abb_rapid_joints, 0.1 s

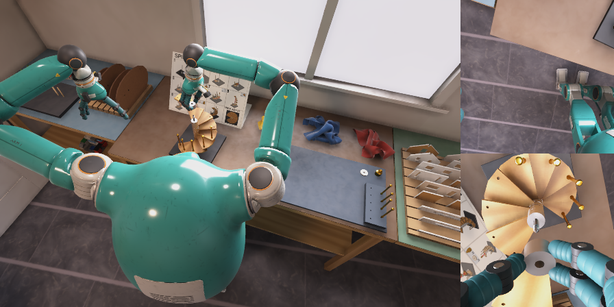R joints 109 40 -68 97 100 -87 -62, 437 31 294, 12 17 -98, -81 58 0, 18, tips 0 -18 145, 12 18 146, -12 17 147. L joints 90 100 -51 123 -63 102 -40, 322 331 326, 0 0 -100, 0 -100 0, 126, tips 0 75 145, 12 -74 147, -12 -74 147. Torso joints 476. Base. Camera -289 -164 992, 57 3 -82, 6 -100 0
T_ROB_R: MoveAbsJ [109.2,39.8,-68.0,96.8,100.0,-86.8,-62.2], vmax, fine, tool0;
T_ROB_R: g_MoveTo 18.0;
T_ROB_R: Set_thumb [0.0,-17.7,144.6];
T_ROB_R: Set_index [11.5,17.7,146.0];
T_ROB_R: Set_middle [-11.5,17.1,146.5];
T_ROB_L: MoveAbsJ [89.6,100.0,-51.1,123.3,-62.5,102.1,-39.9], vmax, fine, tool0;
T_ROB_L: g_MoveTo 126.1;
T_ROB_L: Set_thumb [0.0,75.1,145.4];
T_ROB_L: Set_index [11.5,-74.0,146.6];
T_ROB_L: Set_middle [-11.5,-74.0,146.6];
Set_torso [475.9];
Set_base [0.0,0.0,0.0];

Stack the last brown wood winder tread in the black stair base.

T_ROB_R: MoveAbsJ [108.5,39.9,-68.1,97.0,99.5,-86.2,-62.2], vmax, fine, tool0;
T_ROB_R: g_MoveTo 3.2;
T_ROB_R: Set_thumb [0.0,-3.2,139.0];
T_ROB_R: Set_index [11.5,6.1,142.3];
T_ROB_R: Set_middle [-11.5,4.2,142.1];
Set_base [0.0,0.1,0.0];
